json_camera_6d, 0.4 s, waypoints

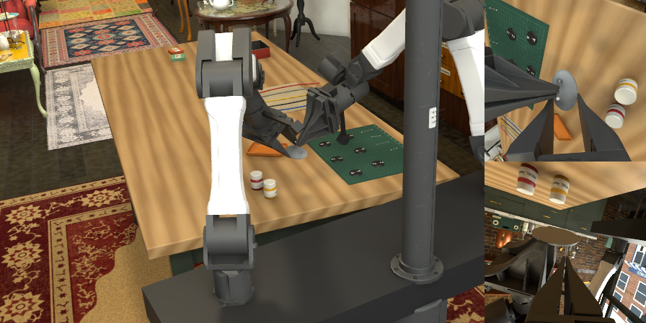R 135 -44 1452, -77 54 -32, 59 44 -67, 2. L 112 -30 1480, 43 57 70, -57 77 -27, 33. Camera 1526, -9 -90 -43
{"right": {"position": [0.135, -0.044, 1.452], "rotation": [0.222, 0.712, 0.667, 0.592, 0.445, -0.672], "gripper": 0.002}, "left": {"position": [0.112, -0.030, 1.480], "rotation": [0.698, 0.286, -0.656, -0.574, 0.771, -0.275], "gripper": 0.033}}

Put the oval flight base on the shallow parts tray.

{"right": {"position": [0.135, -0.043, 1.454], "rotation": [0.228, 0.709, 0.667, 0.589, 0.446, -0.674], "gripper": 0.000}, "left": {"position": [0.113, -0.030, 1.481], "rotation": [0.699, 0.290, -0.654, -0.575, 0.772, -0.272], "gripper": 0.028}}
